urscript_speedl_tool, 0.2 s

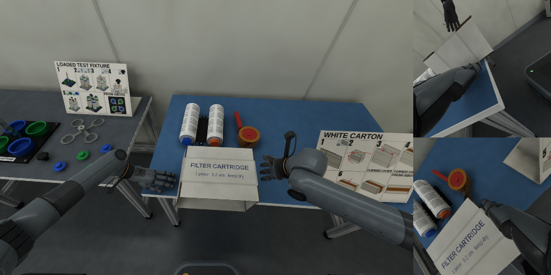R 157 567 329, -86 46 23, 51 80 31, 28, tips 58 103 74, 33 143 96, 6 153 101, -22 144 97. L -242 764 335, 13 99 0, -99 13 -5, 28, tips 58 -103 74, 33 -143 96, 6 -153 101, -22 -144 97. Base. Head 0 50. Camera 1523, 0 77 64, 100 0 0

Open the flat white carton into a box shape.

speedl(in_tool([-0.001, -0.049, 0.108, -0.32, -0.11, -0.05]), a=5) # right
rq_move(180) # right
set_thumb([0.000, 0.000, 0.000]) # right
set_index([0.000, 0.000, 0.000]) # right
set_middle([0.000, 0.000, 0.000]) # right
set_ring([0.000, 0.000, 0.000]) # right
speedl(in_tool([-0.003, -0.024, 0.027, 0.01, -0.01, 0.02]), a=5) # left
rq_move(180) # left
set_thumb([0.000, 0.000, 0.000]) # left
set_index([0.000, 0.000, 0.000]) # left
set_middle([0.000, 0.000, 0.000]) # left
set_ring([0.000, 0.000, 0.000]) # left
set_base([0.000, 0.000, 0.00])
set_head([0.00, 0.00])
